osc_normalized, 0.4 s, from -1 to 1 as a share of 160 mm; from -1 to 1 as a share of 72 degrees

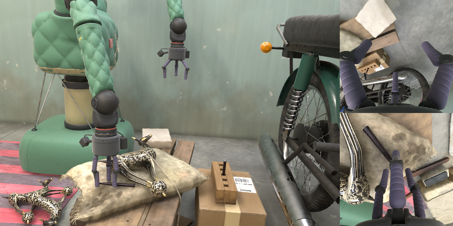R 325 -652 257, 4 -11 -99, 8 -99 12, 47. L 493 -33 492, 0 0 -100, 0 100 0, 102. Camera 547 -1418 706, -5 96 -27, 100 7 5

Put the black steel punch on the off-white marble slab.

[-0.001, -0.006, -0.011, 0.000, -0.001, 0.000, 1.00, 0.000, 0.000, 0.000, 0.000, 0.000, 0.000, -1.00]
